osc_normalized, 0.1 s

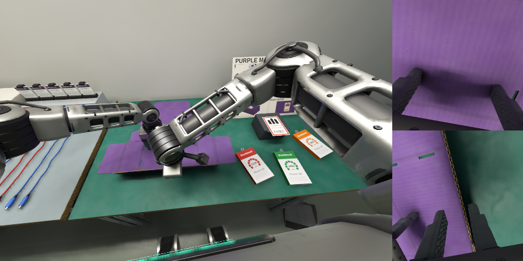R 332 23 89, 25 -2 -97, -97 8 -25, 29. L 469 97 15, 1 0 -100, 6 100 0, 90. Base. Head -9 50. Camera 113 -12 522, 64 -10 -76, -15 -99 0

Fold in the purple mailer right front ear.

[-0.041, -0.041, 0.017, 0.061, -0.024, -0.144, 0.73, 0.000, 0.000, 0.000, 0.000, 0.000, 0.000, -0.64, 0.000, 0.000, 0.000, 0.000, 0.000]
